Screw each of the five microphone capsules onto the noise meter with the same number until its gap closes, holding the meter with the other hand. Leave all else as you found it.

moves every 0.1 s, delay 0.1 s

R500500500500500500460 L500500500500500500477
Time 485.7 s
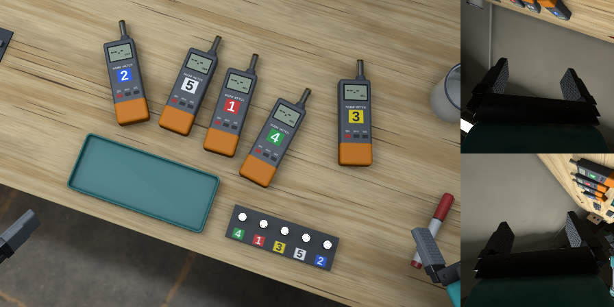C578 R570674267471525592434565462094 L423685273563528573422513562094

R496505499500494488460 L505505496500505503500
R489513497500486470460 L514513491499513508500
R484518497501479460460 L518518489498518511500
R483519497502475458460 L517519488498520513500
R483520496503473458464 L513520488499520513500
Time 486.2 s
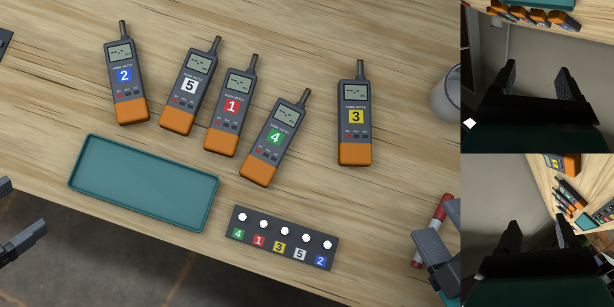C578 R565679265464538585479586453057 L429691269572537559435506576071

R483520496504471460500 L510519490499519513500
R483520496504469462500 L508518492500519514500
R483519496505467464500 L505518493500519514500
R483518496506466466500 L502517494500518514500
R483519495506464468500 L501515497501517515500
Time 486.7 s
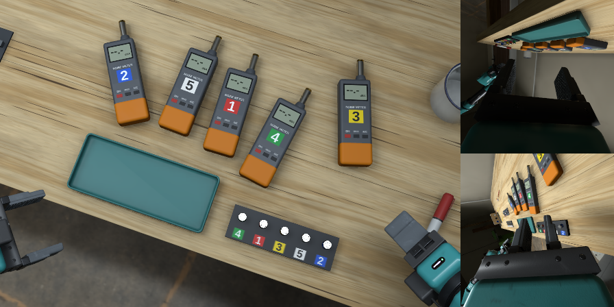C578 R556690263456560566564573476025 L433701264577556531467493594071

R484519495506462470500 L499514500502517515500
R483520495507460472500 L498514502502517515500
R483519495508459475500 L497512505503516515500
R483519494508457477500 L496510508504516516500
R484519495508456479500 L496509510504517516500
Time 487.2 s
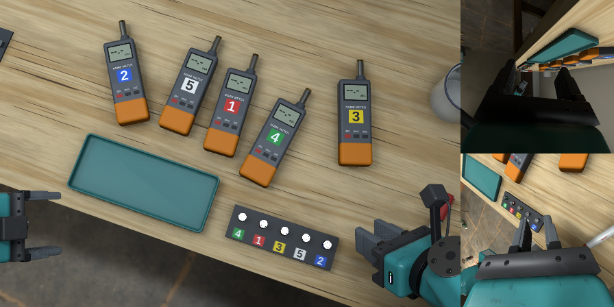C578 R547700260452577542585530544025 L432708265565575511501484599071

R484518495508455482500 L496507512504516516500
R485521495508458486500 L496505516505516516500
R487526495507463489500 L496503518506516515500
R492521497504476494500 L498501520507515515500
R497509499501490498500 L499499522507515515500
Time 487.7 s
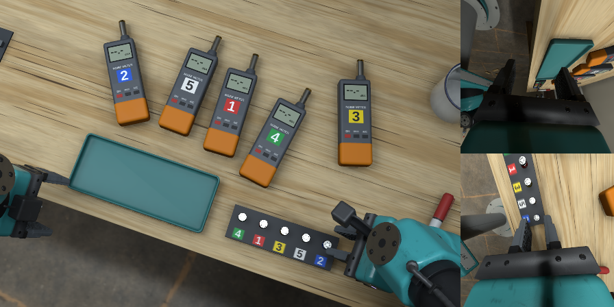C578 R540711258452586518538502592025 L430711272545590502533481592071

L502497525508515515500
L503495526509514515500
L506492528509515515500
L508490529509515514500
L511488530510515514500
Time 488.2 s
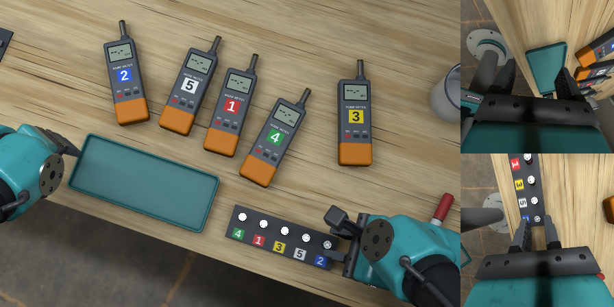C578 R539713258452587515530500595025 L431708287517598508566483574071

L514486530511515513500
L518485531512515513500
L520483531512515513500
L524481530512515512500
L527480530512515512500
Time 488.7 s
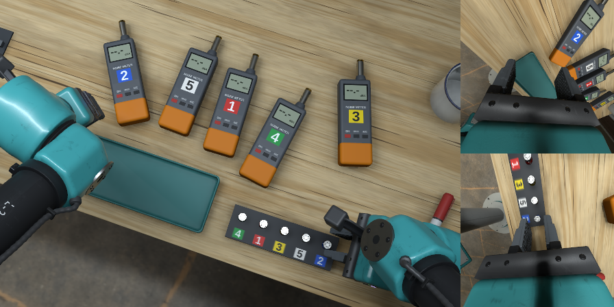C578 R539713258452587515530501595025 L438701302499597524585488551071

L530480527513514511500
L532481525513514511500
L526497519510512508500
L517520511506507505500
L508539505503503502500
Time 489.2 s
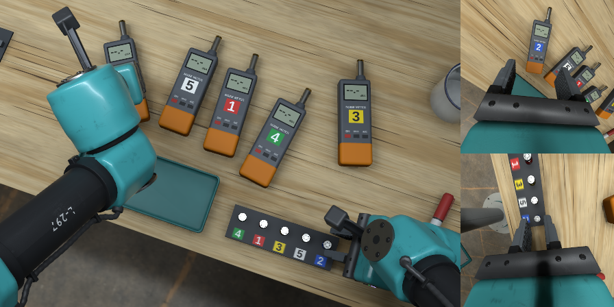C578 R539713258452587515530501595025 L454694317489588547597499525071

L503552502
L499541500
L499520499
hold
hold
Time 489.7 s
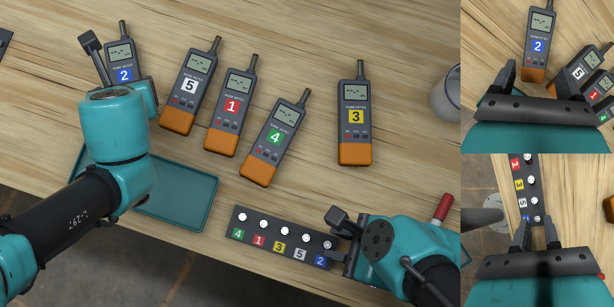C578 R539713258452587515530501595025 L456711318488587549597500523071

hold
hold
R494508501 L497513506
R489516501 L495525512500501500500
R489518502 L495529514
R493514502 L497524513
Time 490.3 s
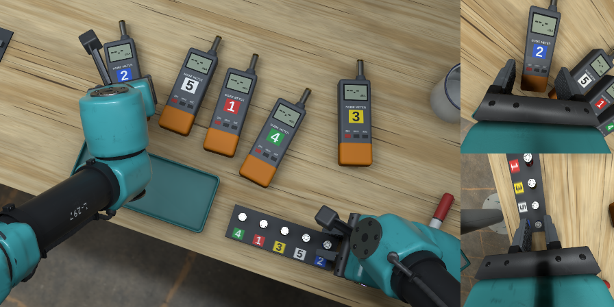C578 R536718258452587514530501595025 L454718321489587549597500522071

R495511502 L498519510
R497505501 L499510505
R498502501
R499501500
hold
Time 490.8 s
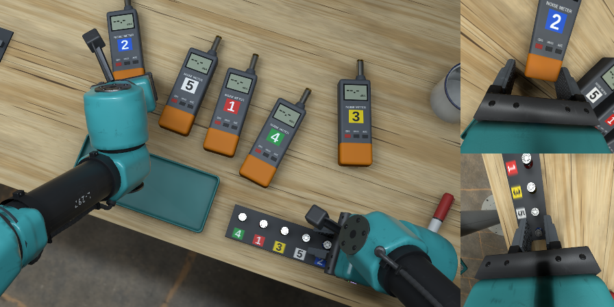C578 R534722259452587515530501595025 L453725324489587549597500522071

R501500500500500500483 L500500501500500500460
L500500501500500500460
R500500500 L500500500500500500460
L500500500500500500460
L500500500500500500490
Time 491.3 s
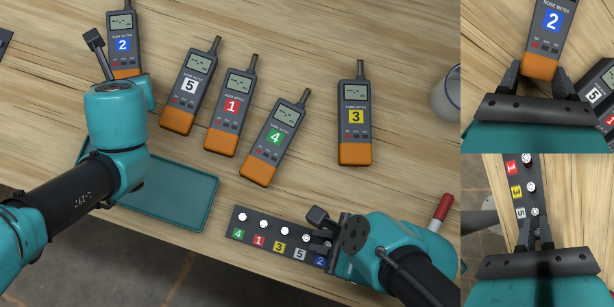C578 R534722259452587515530501595013 L453725325489587549597500522057

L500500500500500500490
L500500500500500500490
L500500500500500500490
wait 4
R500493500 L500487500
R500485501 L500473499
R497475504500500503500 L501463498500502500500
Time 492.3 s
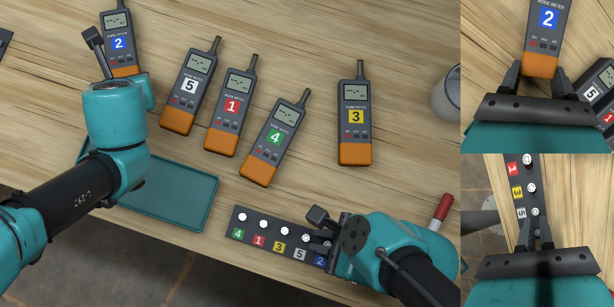C578 R534720259452587515530500595012 L453721324489587548598500522055

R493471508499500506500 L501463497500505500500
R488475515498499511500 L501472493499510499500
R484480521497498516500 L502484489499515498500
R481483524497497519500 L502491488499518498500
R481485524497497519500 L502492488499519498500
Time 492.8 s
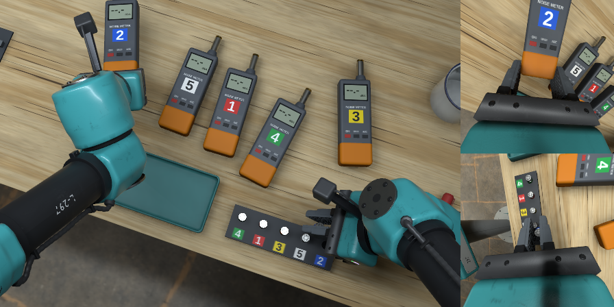C578 R528707266437577511527509596012 L454708320500588548600498504054

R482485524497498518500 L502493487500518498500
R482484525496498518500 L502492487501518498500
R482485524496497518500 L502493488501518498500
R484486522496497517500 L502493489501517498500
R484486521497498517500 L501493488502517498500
